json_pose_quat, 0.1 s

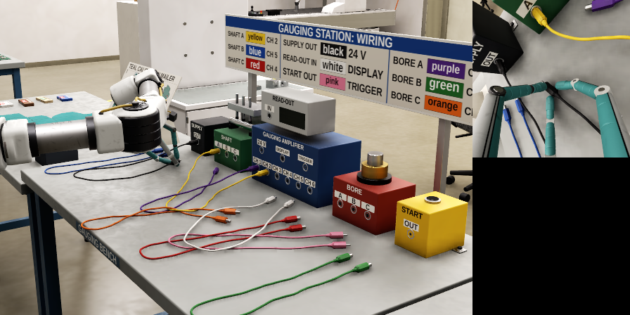R 690 167 864, 53 31 -79, -68 -40 -61, 19, tips 0 -16 199, 15 6 199, -15 6 199. Base. Camera 97 -1699 1447, 38 88 -28, 92 -39 -1
{"arm": {"position": [0.690, 0.167, 0.864], "rotation": [0.280, -0.821, 0.471, -0.162], "gripper": 0.019, "thumb": [0.000, -0.016, 0.199], "index": [0.015, 0.006, 0.199], "middle": [-0.015, 0.006, 0.199]}, "base": [0.000, 0.000, 0.000]}

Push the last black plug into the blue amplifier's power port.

{"arm": {"position": [0.690, 0.167, 0.857], "rotation": [0.279, -0.821, 0.472, -0.161], "gripper": 0.012, "thumb": [0.000, -0.011, 0.199], "index": [0.011, 0.006, 0.200], "middle": [-0.011, 0.006, 0.200]}}
